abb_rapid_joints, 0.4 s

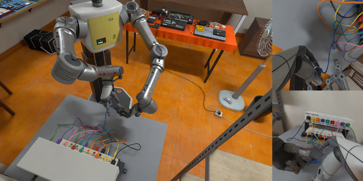R joints 89 41 -112 128 -138 97 7, 496 -189 113, 42 15 -89, 46 -88 7, 73, tips 9 -10 133, 16 112 134, 7 47 80, -11 43 71. L joints 72 9 -76 55 129 -78 76, 509 -178 108, -85 -52 0, -6 8 99, 0, tips 18 -39 122, 20 -62 124, 7 -49 68, -11 -46 60. Torso joints 771. Base. Camera 998 -435 923, -50 42 -76, 60 80 4
T_ROB_R: MoveAbsJ [89.1,40.6,-112.5,127.9,-137.6,97.3,6.7], vmax, fine, tool0;
T_ROB_R: g_MoveTo 73.4;
T_ROB_R: Set_thumb [8.8,-10.1,132.7];
T_ROB_R: Set_index [16.5,112.4,134.1];
T_ROB_R: Set_middle [6.7,46.6,80.4];
T_ROB_R: Set_ring [-11.1,43.2,71.4];
T_ROB_L: MoveAbsJ [72.4,9.1,-76.4,55.3,129.3,-78.0,76.1], vmax, fine, tool0;
T_ROB_L: g_MoveTo 0.0;
T_ROB_L: Set_thumb [17.9,-39.3,121.6];
T_ROB_L: Set_index [19.7,-62.2,123.9];
T_ROB_L: Set_middle [6.7,-48.5,67.7];
T_ROB_L: Set_ring [-10.7,-46.2,60.4];
Set_torso [770.6];
Set_base [0.0,0.0,0.0];

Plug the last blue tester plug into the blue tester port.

T_ROB_R: MoveAbsJ [89.1,40.5,-112.4,128.0,-137.6,97.4,6.8], vmax, fine, tool0;
T_ROB_R: g_MoveTo 55.5;
T_ROB_R: Set_thumb [11.0,2.4,134.0];
T_ROB_R: Set_index [16.5,98.8,135.8];
T_ROB_R: Set_middle [6.7,46.6,80.5];
T_ROB_R: Set_ring [-11.0,43.2,71.5];
T_ROB_L: Set_thumb [18.9,-49.3,117.7];
T_ROB_L: Set_index [21.0,-52.1,119.4];
T_ROB_L: Set_middle [6.7,-48.2,68.3];
T_ROB_L: Set_ring [-10.7,-45.7,60.4];
